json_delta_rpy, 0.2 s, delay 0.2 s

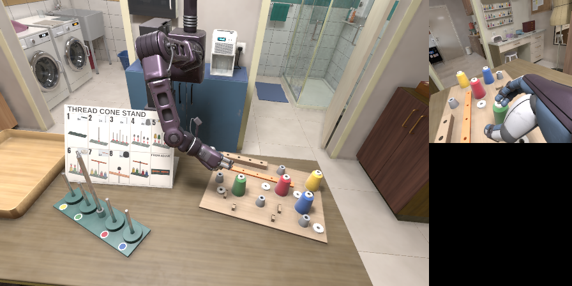R 267 -508 994, 59 52 -62, 67 -75 0, 38, tips 13 14 104, 20 64 105, 5 65 105, -8 33 55, -18 33 50. Base. Camera 234 -1097 1516, -2 79 -61, 99 8 7

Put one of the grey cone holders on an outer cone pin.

{"arm": {"position": {"x": -4.2, "y": 6.2, "z": -17.4}, "rotation": {"roll": -3.1, "pitch": 2.6, "yaw": 6.0}}}
